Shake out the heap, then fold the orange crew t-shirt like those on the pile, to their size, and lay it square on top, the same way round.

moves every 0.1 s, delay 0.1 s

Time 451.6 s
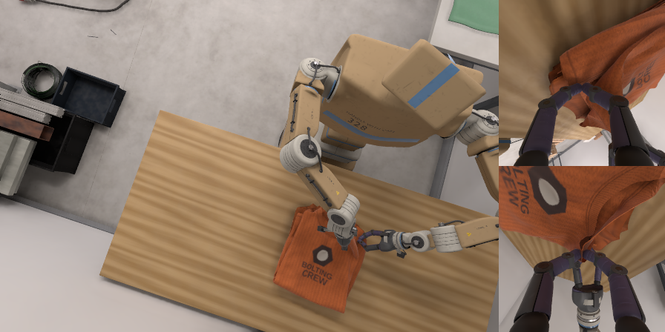C584 R589759213536588468522525594000t500492645i500508646e534690284 L611779209448584488444455430000t500507645i500495646e695699238

Lt500480489i500529482
hold
L500499501t500484491i500525485
L501499500t500490495i500516492
Lt500497498i500506497
Lt500501499i500501499
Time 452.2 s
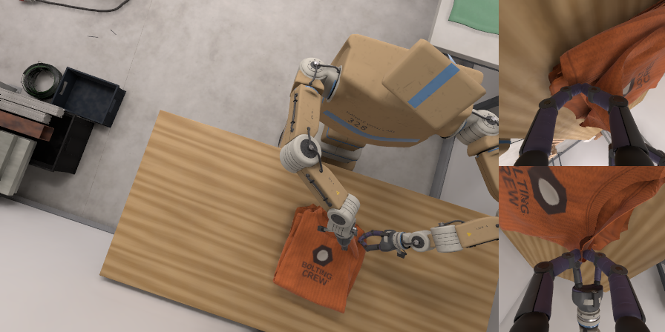C584 R589759213536588468522525594000t500492645i500508646e534690284 L611779208447584488445455430000t500506645i500495646e696699238

hold
hold
hold
L500502502
L500506503500499501500
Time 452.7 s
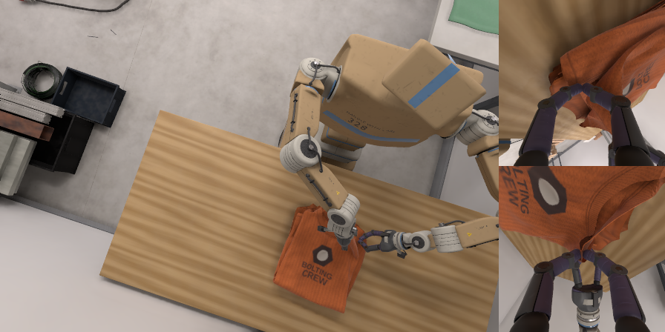C584 R589759213536588468522525594000t500492645i500508646e534690284 L611780208447584488445455430000t500508645i500494646e696699238

L500509503t500500501i500501501
L499508503
L496506504t500498501i500500502
L492505505t500496500i500500502
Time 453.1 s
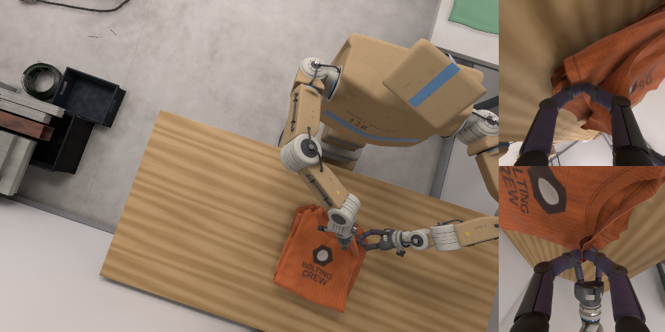C584 R589759214536588468522526594000t500492645i500508646e534690284 L611782209447584487446454429000t500511647i500498644e696701238

L490504506t500494499i500500502
L490503508t500493499i500500502
R499498501499500500500 L490503509t500492498i500495502
L490504509t500490498i500496502
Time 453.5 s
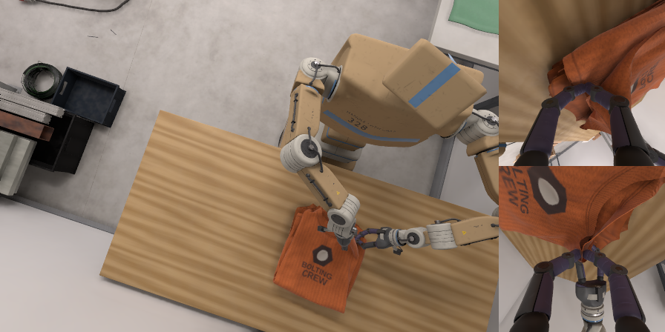C584 R589759213536587468522526594000t500492645i500508646e534690284 L608782211447584487446454429000t500511648i500499645e693701237

L491504509t500490496i500503499
L492504509t500483492i500515493
L493504508t500476486i500525485
Lt500474485i500527483
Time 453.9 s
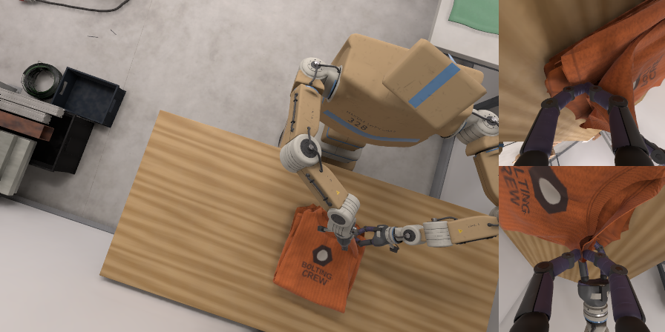C584 R589759213536587467522526594000t500492645i500508646e534690284 L605782213447584486446454429000t500509648i500500644e691702237

L498503504
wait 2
L496502505
L493501507
R499499502 L491501508
